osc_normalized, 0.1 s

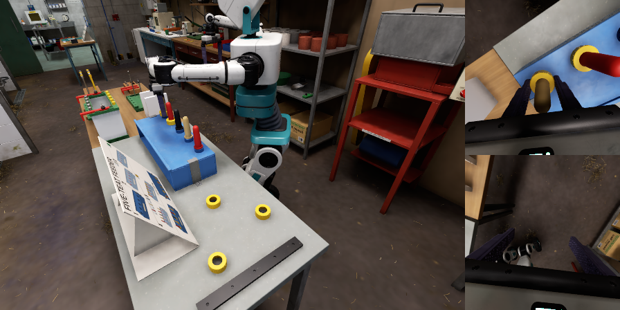R 400 -440 275, 0 0 -100, -50 -87 0, 128. L 538 88 136, 0 0 -100, -40 91 0, 53. Base. Camera -101 1141 643, 20 -79 -57, -98 -21 -4

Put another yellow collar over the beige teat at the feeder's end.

[0.000, 0.000, 0.000, 0.000, 0.000, 0.000, -1.00, 0.001, 0.000, -0.003, 0.000, 0.000, -0.331, 0.30, 0.000, 0.000, 0.000]
